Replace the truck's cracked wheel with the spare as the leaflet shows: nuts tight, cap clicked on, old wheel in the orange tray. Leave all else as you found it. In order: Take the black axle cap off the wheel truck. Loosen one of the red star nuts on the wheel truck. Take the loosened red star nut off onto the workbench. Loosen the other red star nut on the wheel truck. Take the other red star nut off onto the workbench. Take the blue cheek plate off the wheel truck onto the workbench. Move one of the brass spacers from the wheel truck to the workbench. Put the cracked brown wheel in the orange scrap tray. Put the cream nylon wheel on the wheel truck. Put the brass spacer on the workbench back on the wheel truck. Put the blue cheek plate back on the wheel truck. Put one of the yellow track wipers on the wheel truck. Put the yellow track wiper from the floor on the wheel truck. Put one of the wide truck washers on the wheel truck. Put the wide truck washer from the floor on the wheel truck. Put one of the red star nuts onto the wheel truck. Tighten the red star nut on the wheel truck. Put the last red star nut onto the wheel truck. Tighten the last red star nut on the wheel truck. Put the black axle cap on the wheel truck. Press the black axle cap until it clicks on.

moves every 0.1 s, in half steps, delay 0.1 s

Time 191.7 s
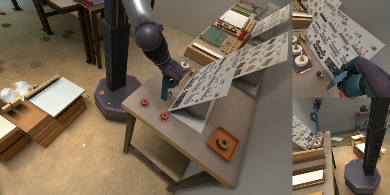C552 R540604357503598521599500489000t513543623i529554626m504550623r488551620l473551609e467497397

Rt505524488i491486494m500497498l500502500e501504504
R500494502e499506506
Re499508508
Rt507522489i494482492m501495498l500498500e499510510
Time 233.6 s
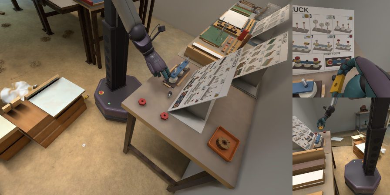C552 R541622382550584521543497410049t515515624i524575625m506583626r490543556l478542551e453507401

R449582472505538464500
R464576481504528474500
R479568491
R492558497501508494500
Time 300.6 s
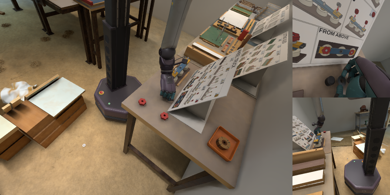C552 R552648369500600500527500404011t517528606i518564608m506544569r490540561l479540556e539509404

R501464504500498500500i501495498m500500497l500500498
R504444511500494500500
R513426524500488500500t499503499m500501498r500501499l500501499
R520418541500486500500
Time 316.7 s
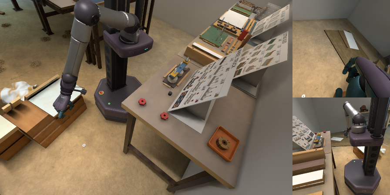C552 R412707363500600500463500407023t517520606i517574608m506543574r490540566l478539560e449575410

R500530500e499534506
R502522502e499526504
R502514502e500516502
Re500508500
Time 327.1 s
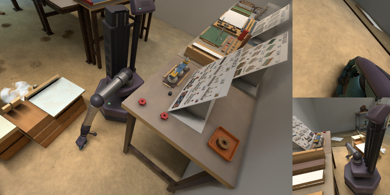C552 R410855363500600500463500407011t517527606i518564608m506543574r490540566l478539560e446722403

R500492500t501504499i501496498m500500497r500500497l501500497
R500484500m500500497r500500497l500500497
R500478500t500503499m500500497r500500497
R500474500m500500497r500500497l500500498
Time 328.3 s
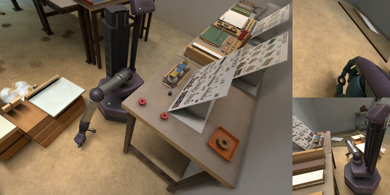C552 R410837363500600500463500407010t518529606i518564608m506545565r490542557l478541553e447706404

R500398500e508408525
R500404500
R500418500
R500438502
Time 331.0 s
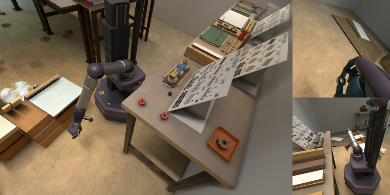C552 R410788363500600500463500407011t518529606i518564608m506545565r490543557l478541553e449657412

R500448500e498450500
R500444500e500448500
R500446502e500448500
R500448502e500450500
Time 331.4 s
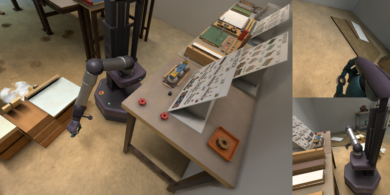C552 R410779363500600500463500407011t518529606i518564608m506545565r490543557l478541553e448648412

R500450502e498452500
R500450500e500450500
R500448500e500450500
R502448500e500450500
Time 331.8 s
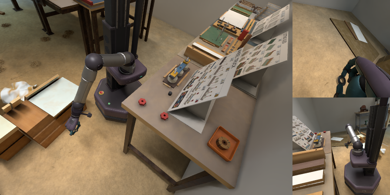C552 R410770364500600500463500407011t518529606i518564608m506545565r490543557l478541553e448639412

R502448500e500450500
R502448500e500450500
R500448500e500450500
R500448500e498450500
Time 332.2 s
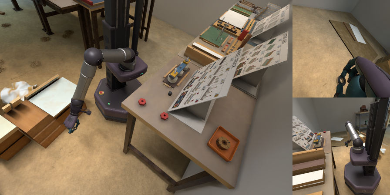C552 R410762363500600500463500407011t518529606i518564608m506545565r490543557l478541553e448631412

R500444502e498446500
R500442502e498444500
R500440502e500442500
R500440500e500444500
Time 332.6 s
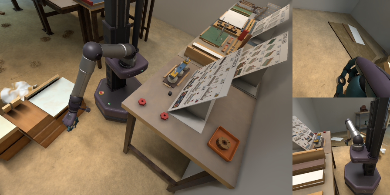C552 R410753363500600500463500407011t518529606i518564608m506545565r490543557l478541553e448622412

R500444500e500448500
R500448500e500450500
R502450502e498452500
R502448502e498450500
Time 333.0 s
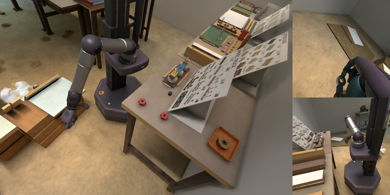C552 R410743363500600500463500407011t518529606i518564608m506545565r490543557l478541553e448612412

R502444502e498446500
R500442500e500446500
R500446500e500448500
R500448500e500450500
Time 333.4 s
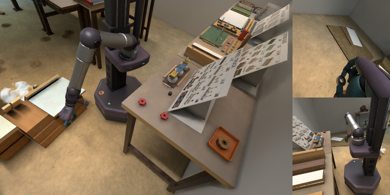C552 R410734363500600500463500407011t518529606i518564608m506545565r490543557l478541553e448603412

R500450502e498452500
R500446502t498501499i501494497e500448500
R500446502e500448500
R502446500e500450500
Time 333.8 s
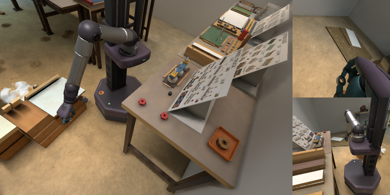C552 R410726363500600500463500407011t518529606i518564608m506545565r490543557l478541553e448595412

R502452500e498454498
R502458500e499458496
R500466502e499466494
R500472502e499474496
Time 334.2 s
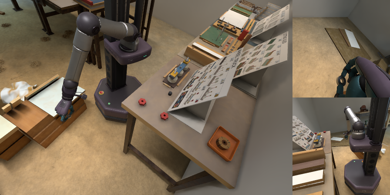C552 R410717363500600500463500407011t517529606i518564608m506545565r490543557l478541553e448586412

R500480502e500482498
hold
hold
hold
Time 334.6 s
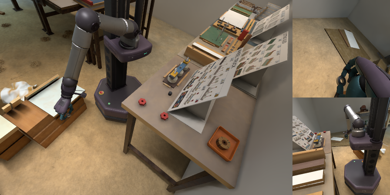C552 R410714363500600500463500407011t517529606i518564608m506545565r490543557l478541553e448583411

hold
R502494500
R502488500e498490502
R500480500e498482500
R500470502e498472500
R500464502e500466500
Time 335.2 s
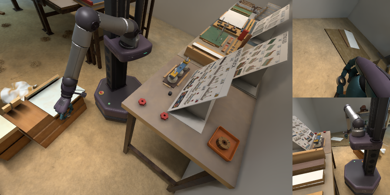C552 R410713363500600500463500407011t517529606i518564608m506545565r490543557l478541553e448581411

R502456502e500458500
R500448500e500450500
R500440500e500442502
R500434500t501502500e499438504
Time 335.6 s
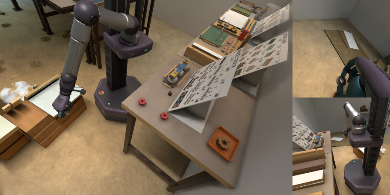C552 R410706363500600500463500407011t517529606i518564608m506545565r490543557l478541553e448574411

R502434502e499436506
R502436502e499438504
R502438502e500442502
R500442502e500444502
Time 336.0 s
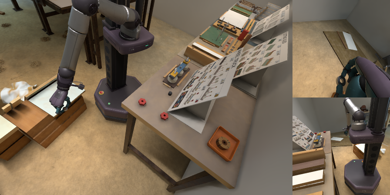C552 R410695363500600500463500407011t518528607i518564608m506545565r490543557l478541553e448564412

R500446502e500450500
R500450502e498452500
R500450500e498450500
R502446500e498448500
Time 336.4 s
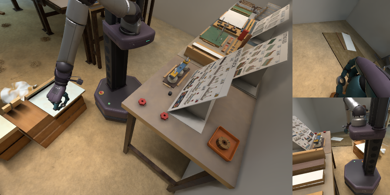C552 R410686363500600500463500407011t518528607i518564608m506545565r490543557l478541553e449555412

R502442500e500444500
R502440502e500442502
R500442502e500446500
R500446502e500448500
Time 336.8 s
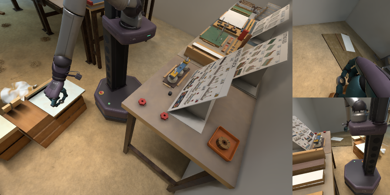C552 R410676363500600500463500407011t518528607i518564608m506545565r490543557l478541553e448545412

R500448502e500450500
R502448500e498450500
R502444502e498446502
R502444502t499502498i501495498e498446500
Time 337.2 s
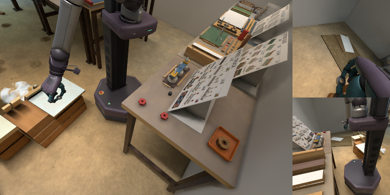C552 R410667363500600500463500407011t518528607i518564608m506545565r490543557l478541553e448536412

R500442502e500444500
R500444502e500448500
R500446500e500450500
R502448502e500450500
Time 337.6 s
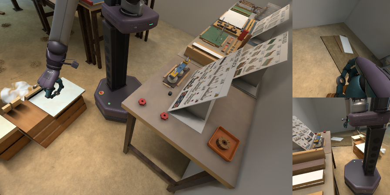C552 R410658363500600500463500407011t518529606i518564608m506545565r490543557l478541553e448527412

R502450502e498450500
R502446502e498448500
R502444502e498446500
R500442500e500444500
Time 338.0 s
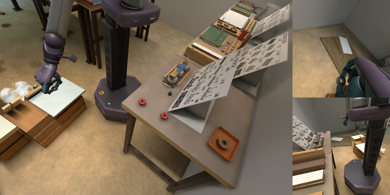C552 R410649363500600500463500407011t517529606i518564608m506545565r490543557l478541553e448518412

R502444502e500446500
R500444502e500448500
R502446502e500448500
R500446502e500450500
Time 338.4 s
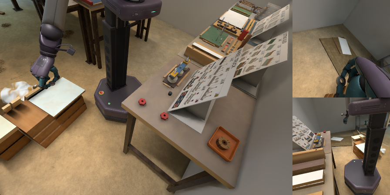C552 R410640363500600500463500407011t517529606i518564608m506545565r490543557l478541553e448509412

R502450502e498452500
R502450502e498452500
R502448502e498450500
R500444502e500448500
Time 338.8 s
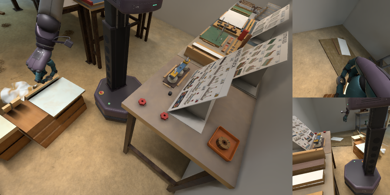C552 R410631363500600500463500407011t517529606i518564608m506545565r490543557l478541553e448500412

R500446500e500448500
R500446500e500448500
R502448502e498450500
R502454502e498454498
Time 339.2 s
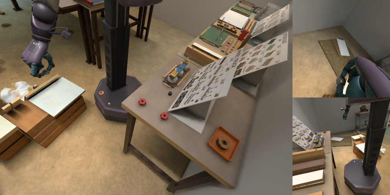C552 R410622363500600500463500407011t517529606i518564608m506545565r490543557l478541553e449491412

R502460502e499462494
R502470502e499470496
R500476502e500478498
hold
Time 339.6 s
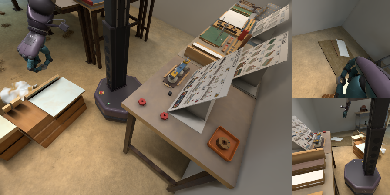C552 R410615363500600500463500407011t517529606i518564608m506545565r490543557l478541553e448484411

hold
hold
R502496502
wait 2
R521498505500496500500
